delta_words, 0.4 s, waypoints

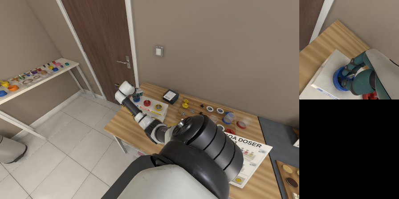R -111 597 574, 0 100 0, 41 0 91, 7, tips 16 35 125, 24 56 126, 7 57 126, -10 43 57, -22 42 52. Base. Head -49 47. Camera 757, 0 73 68, 100 0 0

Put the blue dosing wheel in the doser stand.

R down 1 tipaway 0 open 17t499492500i500509500m500510500r500500504l500499502 B500499500
